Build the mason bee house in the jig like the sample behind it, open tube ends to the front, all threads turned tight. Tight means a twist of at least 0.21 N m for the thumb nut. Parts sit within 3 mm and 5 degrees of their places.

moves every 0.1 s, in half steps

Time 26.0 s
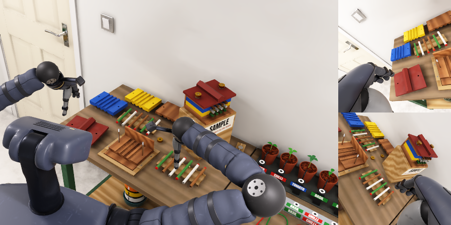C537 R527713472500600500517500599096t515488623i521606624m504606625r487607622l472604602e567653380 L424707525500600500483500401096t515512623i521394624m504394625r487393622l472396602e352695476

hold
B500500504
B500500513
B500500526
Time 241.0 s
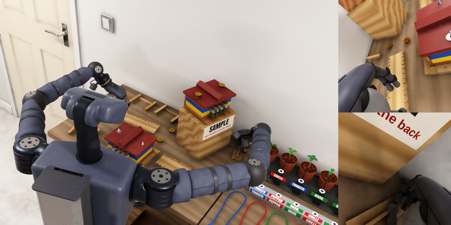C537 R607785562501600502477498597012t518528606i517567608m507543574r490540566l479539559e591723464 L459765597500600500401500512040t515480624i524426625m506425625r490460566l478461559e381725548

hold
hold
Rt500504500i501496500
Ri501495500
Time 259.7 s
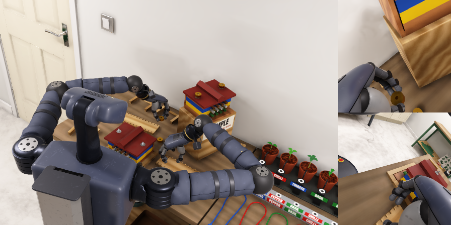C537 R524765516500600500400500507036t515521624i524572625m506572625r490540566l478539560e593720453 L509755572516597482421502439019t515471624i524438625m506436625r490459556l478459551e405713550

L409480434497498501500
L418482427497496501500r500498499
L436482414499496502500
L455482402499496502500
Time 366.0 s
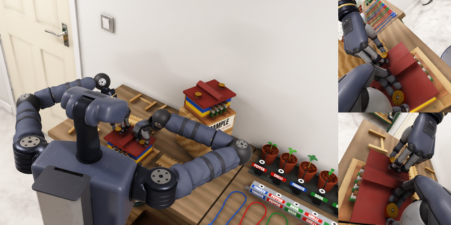C537 R492761537499600500442500581029t512525624i523570625m506567624r490542558l478541553e581720485 L465761557500600500418500557031t520477625i525430626m506432624r490459559l478459554e375727546

Rt503499501i501500500m500504501r500499504l500499503 Li499500500m501498501
Rm500500501r500500504l500500503 L498500499500498500500t498500500r500501505l501502504
R497500497501490498500m500498500r500500502l500500502 L497500497500488500500t499500500r500500502
R493502495501476498500m500498500r500500502 L495502496500474500500r500500502l501501503
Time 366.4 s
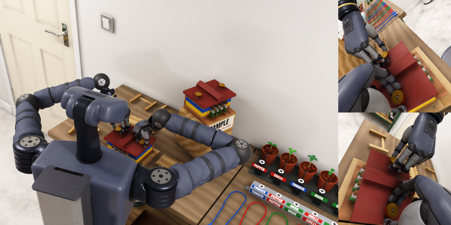C537 R492761537500600500439500580032t515523625i524570625m506571625r490541564l478540557e581720485 L465761557500600500416500554032t516477624i524430626m507430625r490460565l478461558e374727545

R495502496500458500500r500500502 L495502496500458500500
R498500499499444502500l501500501 L498500499500444500500e461486484
R502498501500436500500r500499501e499514502 L500498500502438501500
R502500501500440500500r500499501 L501498498500440500500e469482486
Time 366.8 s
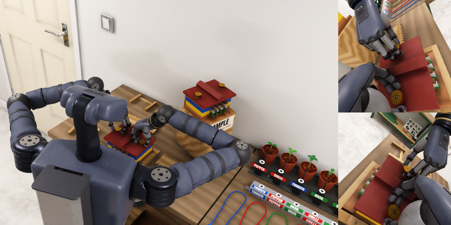C537 R492761537500600500414500552031t515524625i524570625m506570625r490541565l479539559e581721485 L464761556500600500402500519032t516476624i524430626m507430625r490460566l479461559e367725542

R500500500500456500500 L501502498500456500500
R499498502500476500500 L500498500501476498500
R500500500500490500500
L500500500500498500500
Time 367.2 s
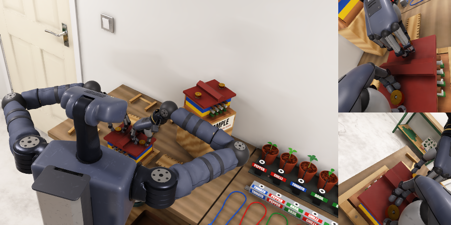C537 R492761537500600500405500532031t515523625i524570625m506570625r490540566l479540559e580723487 L464761556500600500400500498032t516476624i524430626m507430625r490460566l479461559e363724541

hold
Rt500505500i500496500m500496500 Lt499497501i500505500m500504500
Rt500512500i500488500m500489500 Lt499489501i500512500m500512500
Rt501508498i500497499m500497499r500500499 Lt499489500i500507500
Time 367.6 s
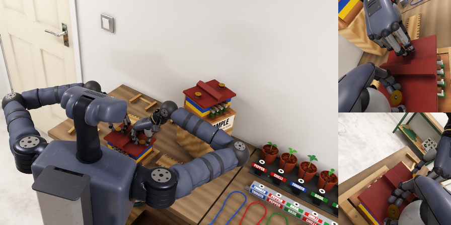C537 R492761537500600500405500532025t515525625i524566626m506566625r490540566l479540559e580723487 L464761556500600500400500497024t515473625i524434626m507434626r490460566l479461559e364724541

Rt502518494i499495497m500496497r500500497l500500498 Lt500494500i500505500m500503500
Rt503528489i498493496m499492494 Lt501488496i499507497m499505497r500500499
Rt503528489i498491497m499489495r500500497l501500497 Lt503478492i498512496m499509495r500500497l500500497
R496498500500502500500t502529489i499489497m499488495r500500497 L498500499500502500500t503474490i498513495m499512494l501500497
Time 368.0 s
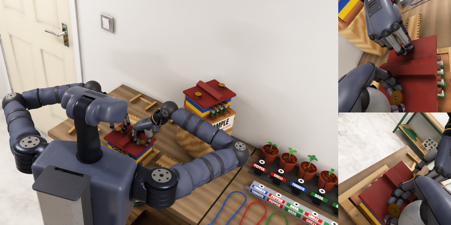C537 R492762536500600500405500532019t516529624i523563624m506565624r490540563l479540557e580723486 L465761556500600500400500498020t515472625i524437626m506437626r490460565l479461559e364724541

R496498500500512500500i499489497m500488496l501501498 L498500499500512500500t503473489i498514495r500500497
R496498500502524501500r500500497l500500498 L498498499500524500500t504470488i497516494m499513494r500500497l501499498
R497498503502542501500t500527489l500500498 L498498499500542500500t504470488l501499498
R499498504500556500500i498492497m500488495r500501497l500500498 L500498500500556500500m500514493r500500497l500500498
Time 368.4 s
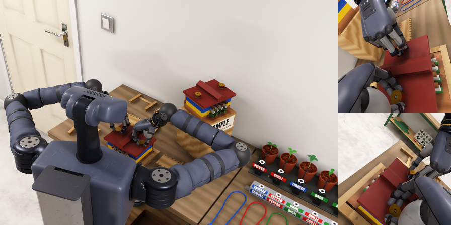C537 R492762536500600500412500548017t516530624i524560624m506564624r490540560l479540554e581722485 L464761556500600500401500515018t516470624i524437626m505437625r490460561l479460555e366725542

R499498504500564500500 L500498500500562500500t501478492i498513495m501510495r500499497l500500498
R499498504502562501500m499487495r500501498l500501498 L499498497498560499500t498476491i498514495m501510495l500500498e541504517
R500498504502546501500 L500498496497546501500t495474490i497516494m501511495r500499497l500499498
R500498504502526501500t508527490i499494498m499485494r500501498 L499498497500526500500t494471488i497516494m500513494r500499498l500499498
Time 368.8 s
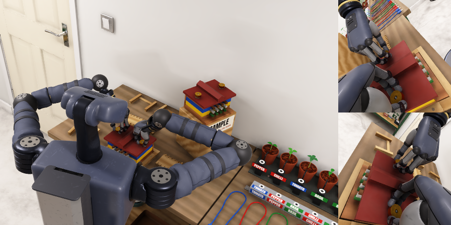C537 R492762536500600500438500578016t509531623i523558623m506566625r490541558l478541552e581720485 L465761556500600499415500553016t521469624i524438625m506438625r490459558l479460553e373727545

R500498504501512498500 L497498501500510500500
Lt493472488m500513494r500499499l500499499
Rt511526490i499496498m499484493r500502499l500501499 Lr500499499
hold
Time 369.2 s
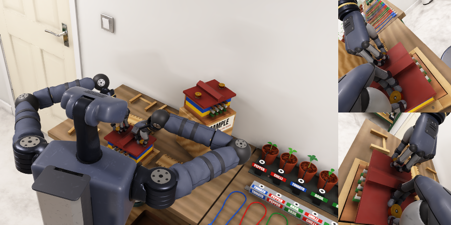C537 R492761536500600500441501581016t510531623i523558623m507566625r490542556l478541551e580720486 L465761556500600499417501556016t521468624i524438625m505437625r490458556l478458551e374727545

R500500500500500500500t512527490 Lt492472488r499499499
hold
hold
Lt491472488i498515495
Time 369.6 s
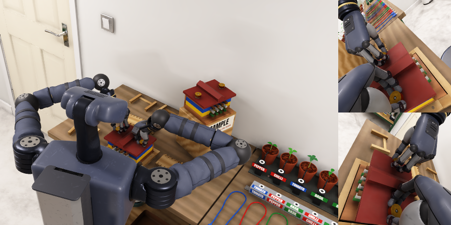C537 R492762536500600500440500580016t512531623i523559623m507566625r490543556l478542551e580720486 L464761556500600499417500556016t520469624i524438625m505437625r489457556l478458551e374727545

R500500500500500500500
hold
Lt492473488i497511496m500516493
Rt511526489i499495498m499483492
Rt511524491m499484493 Lt496474489i498509497
Rt505512496i500498499m499492497 Lt496487496i499504498m501508497
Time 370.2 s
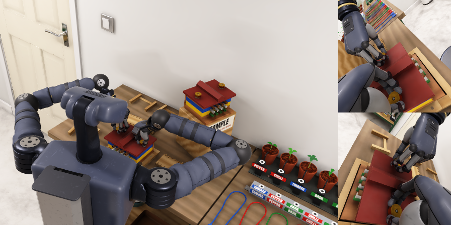C537 R492762536500600500440500580016t513531623i523559623m507566625r490543556l478542551e581720485 L464761556500600499417500556015t516468624i523441625m505435625r489457556l478458551e374727545

Rt499500500i500501500m499500500 Lt501500500i501500500m501500500
Rt493494501i500503501m500502501 L499498502502502501500t500502500i500499500m500499500
Rt493493501i500504501m500503501 Lt500503500i500498500m500498500
Rt496494500i500505501m501504500 L500500500t499504500i500497500m500497500
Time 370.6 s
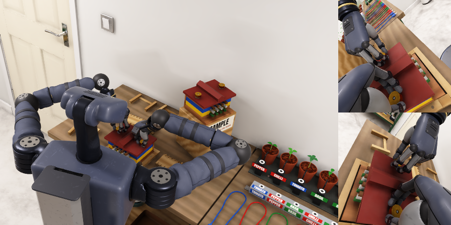C537 R492761536500600500440500580019t514530624i523560623m506568625r490543556l478542551e580720486 L464761556500600500418500557020t517470624i524439625m505433626r489457556l478458551e374727545

R500500500i500502500 Lt499506500i500492500m500495499r500501502l500501502
Rt500496500i500501500r500499501l500500501 Lt498505500i500491500m501495499r500501503l501502503
Rt501497501i501503501m500499500r500498504l500498504 Li499493500m501499500r500500505l501502505
Rt502498500i501505501l500499503 Li499498500m501502500r500500505l501501503
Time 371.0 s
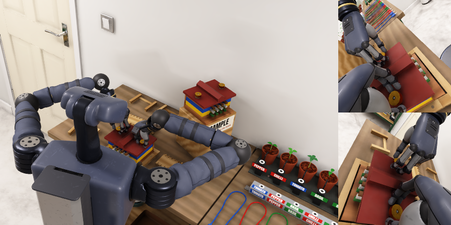C537 R492762536500600500440500580027t512525624i523563624m507571625r490542557l478541552e580720486 L464761556500600500418500557032t516476624i524430625m506428625r490458559l478460554e374727545

Rt502498500i501506501m499499500r500498506l500499504 Lt499502500i499498500m500501500r500501503
R502490501500502500500t502492500i500511501m499507500r500500504 L500490500t500507500i500494500m500494500r500500502l500500502
R504472501500504500500r500500503l501498504 L497476501500498500500r500500502
R512454496r500500502 L490456505500496500500r500500502
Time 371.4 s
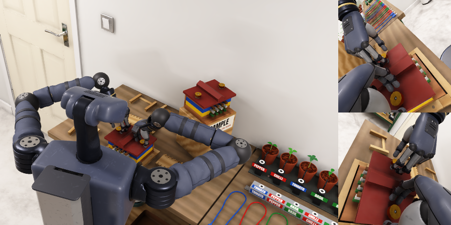C537 R492759536500600500441500581041t515519624i524574625m506575625r490541563l478540556e580719486 L464759556500600500417500556042t515481624i524425625m506424625r490459563l478460557e374726545

R521440484r500500502l501499503 L479440511500492500500r500500502l501500502
R534434472i500501500r500500502 L466434522500486500500
R545438463r500500502 L454438528500482500500r500500501
R555448456 L443448534500478500500r500501501l500500501
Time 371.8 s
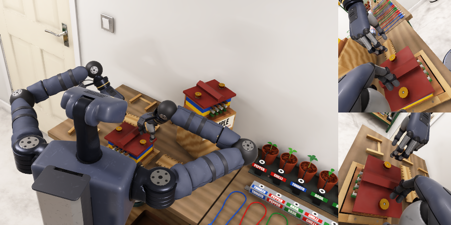C537 R499746531500600500442500581045t515516624i524576625m506577625r490541565l479539559e585713478 L457746561500600500413500549045t515483624i524424625m506423625r490459565l479461559e370721544

R560458452 L435458538500474500500e453476476
R562466453 L435468538500474500500r500501501e455482477
R560474454 L440474535500476500500e460488477
R548482462 L453482530500482500500e474490484
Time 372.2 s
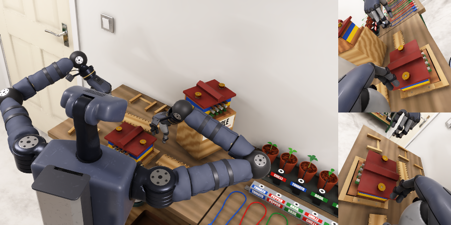C537 R512738521500600500442500581045t515516624i524577625m506577625r490541566l479539559e591712460 L444739568500600500405500531045t515483624i524424625m506423625r490460566l478461559e360717539

R536490473 L466488522500488500500
R520494486 L481494512500492500500
R508496496
hold
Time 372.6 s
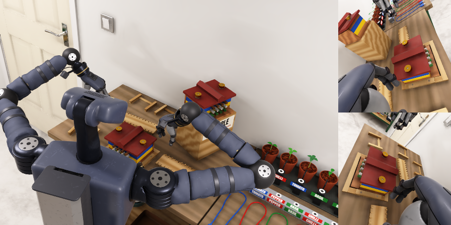C537 R517737517500600500442500581045t515516624i524577625m506577625r490541566l479539559e593713453 L439737571501600500403501525045t515483624i524424625m506423625r490460566l478461559e357716537

hold
hold
L500500500
hold
R498500499
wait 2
R499502502t500501500
